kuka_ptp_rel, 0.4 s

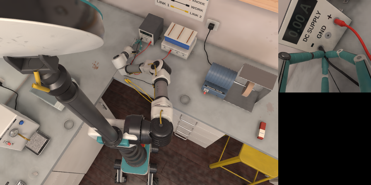R joints 76 0 -126 69 21 -81 -52, 780 10 942, 85 -36 -38, -35 16 -92, 2, tips 0 -7 197, 4 5 200, -6 5 199. Torso joints 451. Base. Camera -176 -207 2282, 37 12 -92, 11 -99 -8

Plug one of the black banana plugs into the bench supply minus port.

PTP_REL {A1 -0.12, A2 -0.17, A3 0.23, A4 1.35, A5 -0.18, A6 -1.56, A7 0.37}
GRIP(22.7)
